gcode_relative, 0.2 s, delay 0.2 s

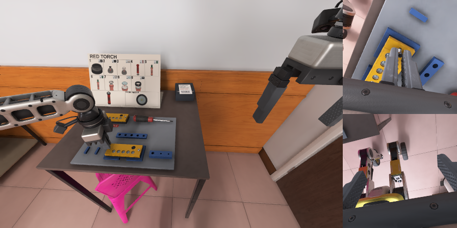R 301 -205 314, 0 0 -100, 0 -100 0, 110. L 385 268 67, 0 0 -100, 96 29 0, 7. Base. Camera 124 5 461, 75 5 -66, 6 -100 0

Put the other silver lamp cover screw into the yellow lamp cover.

T2 G91 G1 X-0.1 Y-0.1 Z-0.8 A0.0 B0.0 C0.0 S0.0
